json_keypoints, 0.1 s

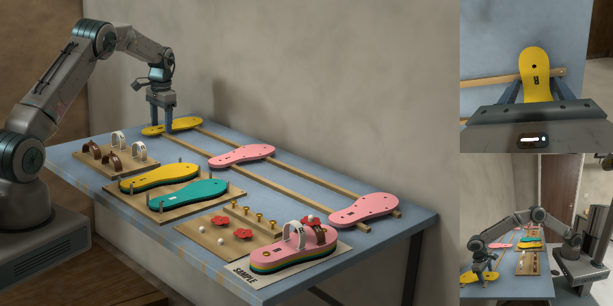R 692 116 27, 0 0 -100, 26 97 0, 71. Base. Camera -775 -1236 719, 75 55 -37, 60 -80 3
{"arm": {"points": [691.7, 115.9, 146.7, 680.2, 71.6, 26.8, 703.5, 159.6, 26.7]}, "base": [0.0, 0.0, 0.000]}

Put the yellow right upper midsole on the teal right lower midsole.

{"arm": {"points": [691.9, 116.0, 144.8, 680.4, 71.7, 24.9, 703.7, 159.7, 24.7]}}
